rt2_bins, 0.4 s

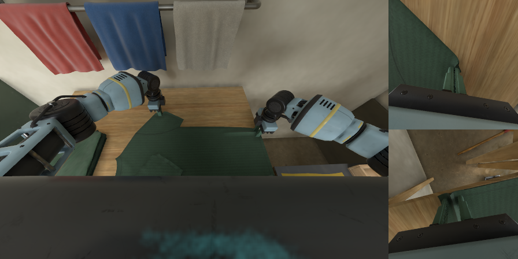R 499 -317 794, 0 0 -100, -100 -1 0, 24. L 621 191 794, 1 0 -100, 100 0 1, 2. Base. Head 0 57. Camera 156 0 1352, 54 0 -84, 0 -100 0

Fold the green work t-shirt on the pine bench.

0 128 128 128 128 128 128 218 128 128 128 128 128 128 242 128 128 128 128 128
